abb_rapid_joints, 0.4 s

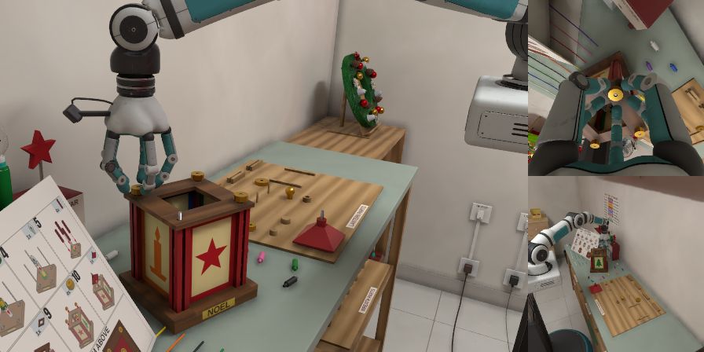R joints -35 69 43 0 67 139, 658 428 212, 0 0 -100, -23 -97 0, 38, tips 0 -27 146, 25 -9 146, 17 21 146, -14 23 146, -26 -7 146. Torso joints 830. Base. Camera 155 1086 526, 36 -87 -34, -91 -40 6
MoveAbsJ [-35.4,69.2,43.5,0.4,67.2,138.8], vmax, fine, tool0;
g_MoveTo 37.8;
Set_thumb [0.0,-27.4,146.0];
Set_index [25.5,-8.6,145.6];
Set_middle [16.6,20.5,145.6];
Set_ring [-14.4,22.7,145.9];
Set_little [-25.9,-7.3,146.3];
Set_torso [830.0];
Set_base [0.0,0.0,0.0];

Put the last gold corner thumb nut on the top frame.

MoveAbsJ [-32.0,56.4,63.3,0.4,60.3,118.9], vmax, fine, tool0;
g_MoveTo 40.0;
Set_thumb [0.0,-27.9,146.7];
Set_index [26.3,-8.4,146.6];
Set_middle [17.2,22.0,145.9];
Set_ring [-15.9,23.7,146.5];
Set_little [-26.2,-8.6,146.3];
Set_base [0.1,-0.2,0.0];
